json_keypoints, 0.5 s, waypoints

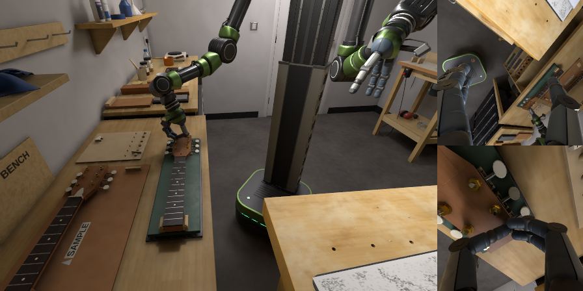R 593 -303 53, 3 -15 -99, 21 -96 15, 0, tips 0 -8 129, 12 4 128, -12 9 130. L 440 324 348, 27 -10 -96, 91 -31 29, 126, tips 0 75 145, 12 -74 147, -12 -74 147. Base. Camera 1137 334 557, -67 -49 -56, -58 81 -2
{"right": {"points": [589.9, -285.0, 171.3, 591.2, -293.5, 51.2, 595.4, -312.7, 54.3], "thumb": [0.0, -8.5, 128.8], "index": [11.5, 3.8, 128.4], "middle": [-11.5, 8.9, 129.9]}, "left": {"points": [407.7, 335.3, 463.2, 506.7, 301.6, 369.5, 374.2, 346.2, 327.2], "thumb": [0.0, 75.2, 145.4], "index": [11.5, -74.1, 146.5], "middle": [-11.5, -74.1, 146.5]}, "base": [0.0, 0.0, 0.000]}

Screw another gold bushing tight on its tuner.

{"right": {"points": [603.2, -302.5, 170.0, 596.2, -305.6, 49.8, 578.7, -314.7, 52.7], "thumb": [0.0, -2.6, 125.1], "index": [11.5, 3.8, 128.6], "middle": [-11.5, 3.8, 127.8]}, "left": {"points": [407.8, 334.7, 463.3, 506.8, 301.0, 369.5, 374.2, 345.6, 327.4]}, "base": [-0.1, -0.1, 0.000]}
